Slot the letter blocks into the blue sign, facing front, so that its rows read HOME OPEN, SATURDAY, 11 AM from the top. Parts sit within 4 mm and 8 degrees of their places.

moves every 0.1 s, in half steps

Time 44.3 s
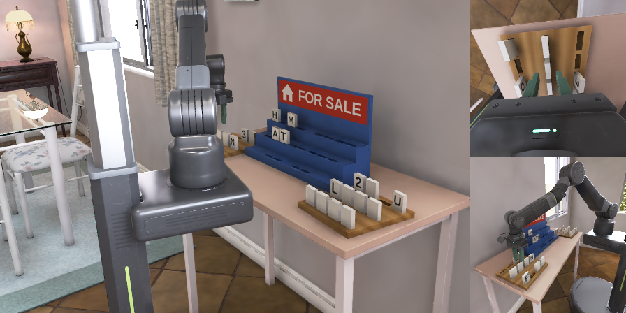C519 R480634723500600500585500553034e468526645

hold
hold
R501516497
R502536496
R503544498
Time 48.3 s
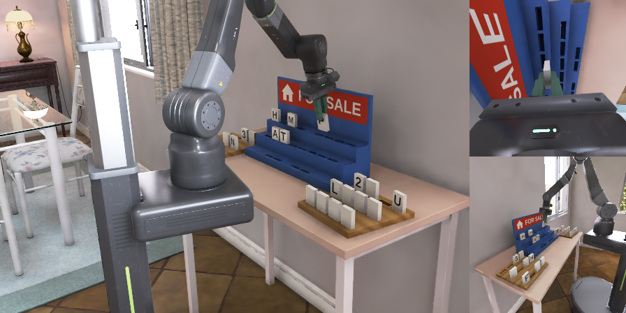C519 R568610636515598510419518445011e507486593

R503498493
hold
R499498498502500499500
hold
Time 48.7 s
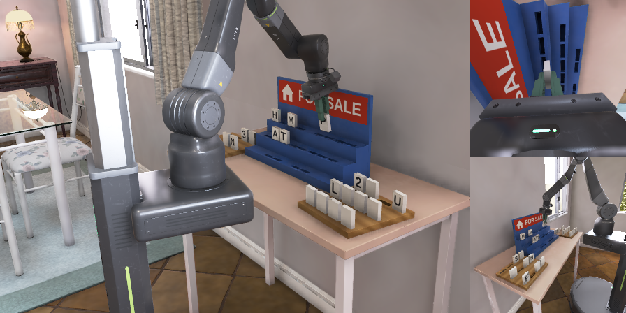C519 R569610635516598510417518447011e507486592

hold
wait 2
R497500499
hold
R496498498
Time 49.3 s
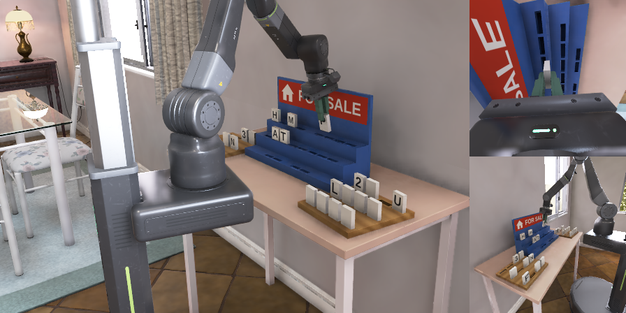C519 R569610635516598510417519447011e507486592

hold
hold
hold
R510510505
R522522512
